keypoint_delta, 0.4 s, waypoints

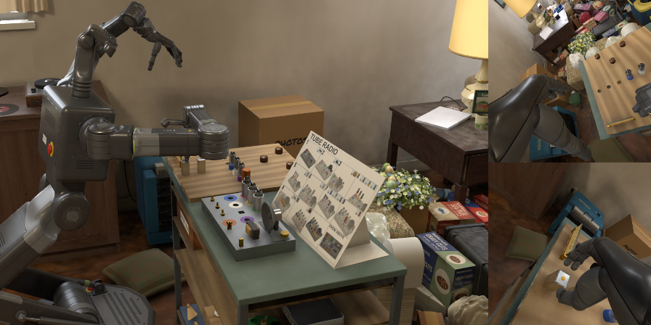R -215 912 2201, 0 100 0, -31 0 95, 40, tips 15 20 124, 23 74 125, 6 75 125, -10 40 66, -22 39 60. L -291 602 2331, 0 100 0, -88 0 -47, 96, tips 15 12 123, 21 -106 124, 4 -106 125, -13 -107 122, -28 -104 102. Base. Camera 1006, 0 39 92, 100 -1 0

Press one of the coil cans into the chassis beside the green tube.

R500523501496501511504501490t500506500i500494500m501494500r500500500l500500500 L500500500500500500500500500 B500500500
